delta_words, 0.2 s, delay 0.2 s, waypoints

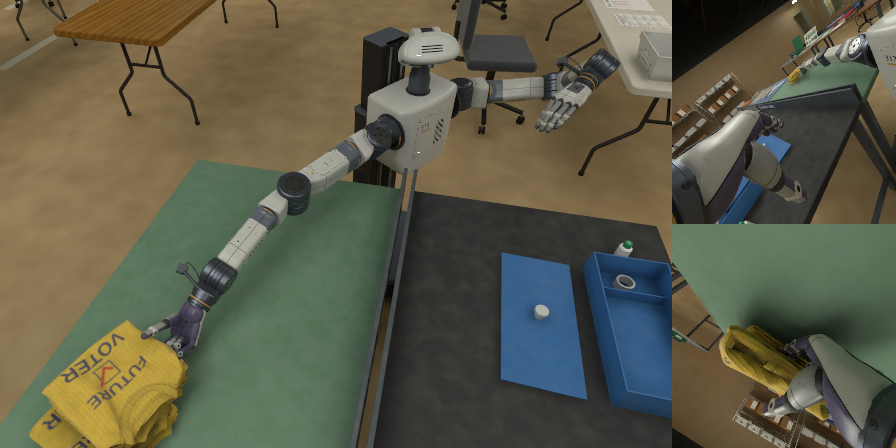R -424 891 484, -54 -28 -79, -15 96 -24, 85, tips 15 -1 126, 24 99 126, 6 99 127, -10 41 65, -21 39 59. L 625 721 1114, -29 92 -25, 71 39 58, 96, tips 15 12 123, 21 -105 124, 4 -106 125, -13 -107 122, -27 -101 104. Camera 1769, 0 71 70, 100 0 0

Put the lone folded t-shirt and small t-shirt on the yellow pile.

R up 3 near 1 tipaway 0 open 11t500489498i499507497m500510498r500499501l501500500 L right 1 ccw 1t500500500i500500500m500500500r500500500l499497499
